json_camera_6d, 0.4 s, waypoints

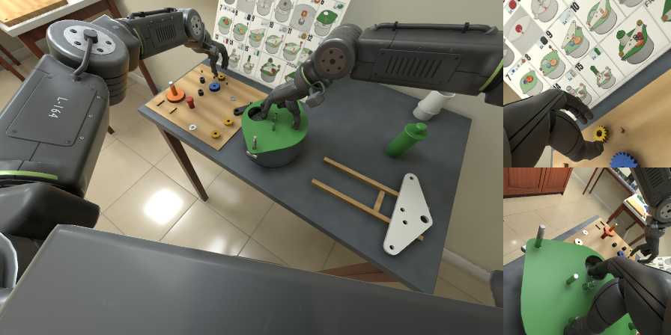R 74 -117 511, 9 59 80, -86 -36 36, 74, tips 12 -2 104, 20 85 105, 5 85 105, -8 36 47, -18 35 43. L -110 -341 703, 0 50 87, -49 76 -43, 34, tips 13 -16 104, 20 -62 105, 6 -63 106, -8 -34 56, -18 -33 50. Base. Head 10 60. Camera 486, 0 -50 -87
{"right": {"position": [0.074, -0.117, 0.511], "rotation": [-0.498, 0.724, -0.477, -0.862, -0.356, 0.360], "gripper": 0.074, "thumb": [0.012, -0.002, 0.104], "index": [0.020, 0.085, 0.105], "middle": [0.005, 0.085, 0.105], "ring": [-0.008, 0.036, 0.047], "little": [-0.018, 0.035, 0.043]}, "left": {"position": [-0.110, -0.341, 0.703], "rotation": [0.870, 0.425, -0.249, -0.493, 0.755, -0.432], "gripper": 0.034, "thumb": [0.013, -0.016, 0.104], "index": [0.020, -0.062, 0.105], "middle": [0.006, -0.063, 0.106], "ring": [-0.008, -0.034, 0.056], "little": [-0.018, -0.033, 0.050]}, "base": [0.000, 0.000, 0.000], "head": [0.176, 1.047]}

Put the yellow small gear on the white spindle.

{"right": {"position": [0.074, -0.116, 0.512], "rotation": [-0.500, 0.723, -0.477, -0.861, -0.358, 0.360], "gripper": 0.079, "thumb": [0.012, -0.005, 0.104], "index": [0.020, 0.087, 0.104], "middle": [0.006, 0.089, 0.105], "ring": [-0.008, 0.035, 0.048], "little": [-0.018, 0.035, 0.043]}, "left": {"position": [-0.110, -0.327, 0.726], "rotation": [0.870, 0.425, -0.249, -0.493, 0.755, -0.432], "gripper": 0.034, "thumb": [0.013, -0.016, 0.104], "index": [0.020, -0.062, 0.105], "middle": [0.006, -0.063, 0.106], "ring": [-0.008, -0.033, 0.056], "little": [-0.018, -0.033, 0.050]}, "base": [0.000, 0.000, 0.000], "head": [0.176, 1.047]}
